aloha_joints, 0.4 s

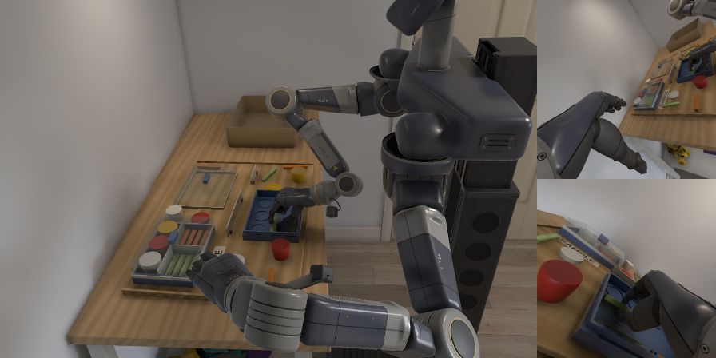R joints 1 80 -139 119 8 -108 142, 392 -41 37, 49 0 -87, 87 0 49, 3, tips 15 35 124, 16 60 126, 6 45 63, -10 43 56, -22 42 51. L joints -91 -66 132 79 113 -97 -58, 403 438 248, 26 -31 -91, -59 70 -41, 96, tips 15 12 123, 21 -106 124, 4 -106 125, -13 -107 122, -28 -104 102. Torso joints 538. Base. Camera 230 926 788, 15 -84 -52, -99 -14 -6
[-1.583, -1.154, 2.304, 1.384, 1.978, -1.698, -1.005, 1.00, 0.015, 0.012, 0.123, 0.021, -0.106, 0.124, 0.004, -0.106, 0.125, -0.013, -0.107, 0.122, -0.028, -0.104, 0.102, 0.017, 1.399, -2.426, 2.070, 0.144, -1.876, 2.480, 0.03, 0.015, 0.035, 0.124, 0.016, 0.060, 0.126, 0.006, 0.045, 0.063, -0.010, 0.043, 0.056, -0.022, 0.042, 0.051, 0.538, 0.000, 0.000, 0.000]

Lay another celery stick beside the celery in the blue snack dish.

[-1.583, -1.154, 2.304, 1.384, 1.978, -1.698, -1.005, 1.00, 0.015, 0.012, 0.123, 0.021, -0.106, 0.124, 0.004, -0.106, 0.125, -0.013, -0.107, 0.122, -0.028, -0.104, 0.102, 0.018, 1.402, -2.417, 2.084, 0.149, -1.887, 2.474, 0.16, 0.015, 0.025, 0.124, 0.015, 0.068, 0.126, 0.006, 0.043, 0.067, -0.010, 0.041, 0.060, -0.022, 0.041, 0.054, 0.538, 0.000, 0.000, 0.000]
